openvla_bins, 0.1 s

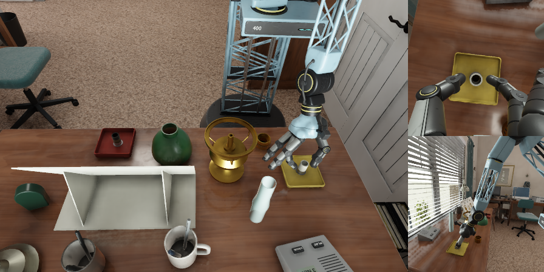R 344 91 868, 3 93 37, -99 7 -8, 45, tips 0 -35 176, 30 124 157, 0 33 178, -30 124 157. Camera 754, 1 -66 -75

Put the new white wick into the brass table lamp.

128 128 128 128 128 128 48 128 130 128 128 128 128 128 125 128 128 128 128
